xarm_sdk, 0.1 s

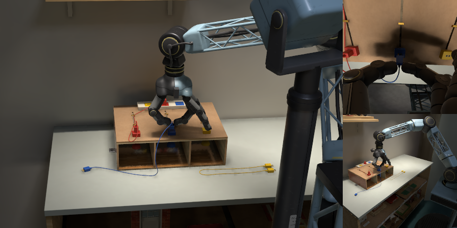R 666 270 154, 0 0 -100, -9 -100 0, 6, tips 0 -17 158, 30 110 168, 0 13 161, -30 110 168. Base. Camera -853 616 985, 87 -19 -45, -21 -98 2
arm.set_servo_cartesian([666.1, 270.5, 153.8, -179.8, -0.1, -4.9])
arm.set_gripper_position(36)
arm.move_thumb(0.0, -16.8, 158.1)
arm.move_index(30.3, 109.5, 168.0)
arm.move_middle(0.0, 12.9, 160.7)
arm.move_ring(-30.3, 109.7, 168.2)
base.move(0.0, 0.0, 0.0)

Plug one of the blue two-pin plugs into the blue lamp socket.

arm.set_servo_cartesian([666.1, 269.6, 152.6, -179.7, -0.2, -4.9])
arm.set_gripper_position(0)
arm.move_thumb(0.0, -14.8, 157.1)
arm.move_index(30.3, 109.0, 168.8)
arm.move_middle(0.0, 8.9, 158.7)
arm.move_ring(-30.3, 109.8, 168.1)
base.move(0.1, 0.0, 0.0)
